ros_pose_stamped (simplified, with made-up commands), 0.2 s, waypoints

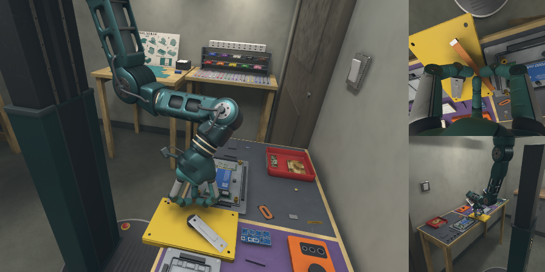R 370 -146 879, 0 0 -100, 72 69 0, 11, tips 0 -15 136, 12 7 136, -11 6 136. Base. Camera 456 -562 1305, -15 87 -48, 98 20 6
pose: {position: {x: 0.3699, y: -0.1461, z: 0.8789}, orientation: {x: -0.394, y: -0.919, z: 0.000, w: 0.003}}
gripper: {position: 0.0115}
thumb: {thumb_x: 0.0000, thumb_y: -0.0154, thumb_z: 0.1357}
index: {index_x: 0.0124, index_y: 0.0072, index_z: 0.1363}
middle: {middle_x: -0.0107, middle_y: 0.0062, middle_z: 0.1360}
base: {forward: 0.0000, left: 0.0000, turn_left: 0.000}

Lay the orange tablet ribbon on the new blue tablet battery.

pose: {position: {x: 0.3744, y: -0.1346, z: 0.8790}, orientation: {x: -0.345, y: -0.938, z: 0.000, w: 0.002}}
gripper: {position: 0.0000}
thumb: {thumb_x: 0.0000, thumb_y: -0.0142, thumb_z: 0.1345}
index: {index_x: 0.0089, index_y: 0.0054, index_z: 0.1334}
middle: {middle_x: -0.0082, middle_y: 0.0045, middle_z: 0.1345}
